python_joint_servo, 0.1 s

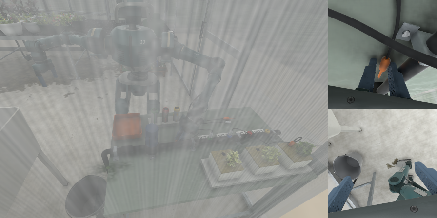R joints 97 129 -92 126 -91 96 -93, 168 -519 130, 0 0 -100, -100 0 0, 110. L joints 76 63 -96 91 -78 44 124, 522 282 19, 31 -44 -85, 94 30 19, 22. Torso joints 354. Base. Camera 1039 164 644, -77 4 -63, 1 100 6
right.servo_j([1.701, 2.248, -1.598, 2.194, -1.593, 1.680, -1.623])
right.gripper.move(0.110)
left.servo_j([1.331, 1.100, -1.680, 1.592, -1.353, 0.764, 2.156])
left.gripper.move(0.022)
torso.move(0.354)
base.move(0.000, 0.000, 0.000)

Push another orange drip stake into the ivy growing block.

right.servo_j([1.701, 2.242, -1.596, 2.193, -1.592, 1.682, -1.619])
left.servo_j([1.322, 1.087, -1.684, 1.579, -1.357, 0.751, 2.156])
left.gripper.move(0.021)
